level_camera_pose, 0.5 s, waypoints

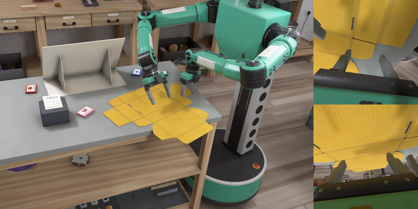R 86 906 1411, 41 79 -45, 74 -1 67, 100. L 224 909 1491, -5 100 -5, 70 7 71, 70. Base. Camera 1823, 4 56 83, 100 -7 0
R522726603541579455574499567100 L556727623495600495570507571070 B500500500

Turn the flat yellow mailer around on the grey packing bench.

R522732602 L556732622
